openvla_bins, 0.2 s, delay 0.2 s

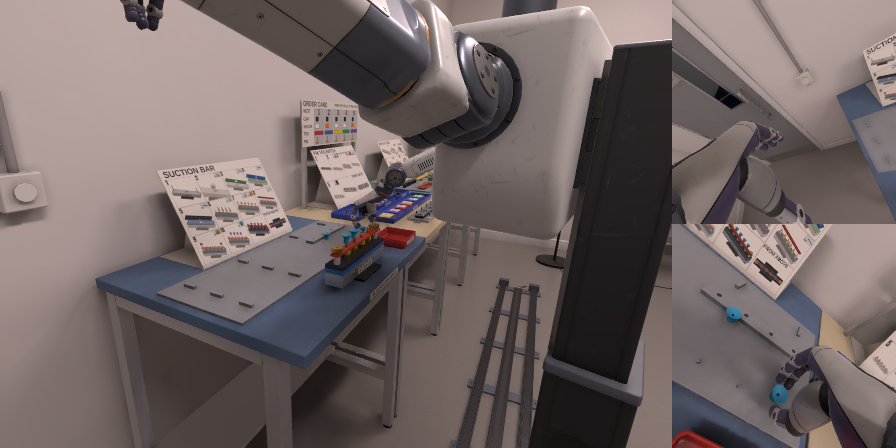R 100 7 1315, -3 96 29, -87 -17 46, 28, tips 15 25 124, 24 69 125, 6 68 125, -10 41 66, -21 39 60. L -184 -259 454, -1 96 28, 98 6 -19, 96, tips 15 12 123, 21 -106 124, 4 -106 125, -13 -107 122, -28 -104 102. Base. Camera 1257, 1 -96 -28

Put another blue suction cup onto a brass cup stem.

128 128 128 128 128 128 42 128 130 128 128 126 128 128 125 128 128 128 128 128 128 128 128 128 128 128 128 128 255 128 128 128 128 128 128 128 128 128 128 128 128 128 128 128 128 128 128
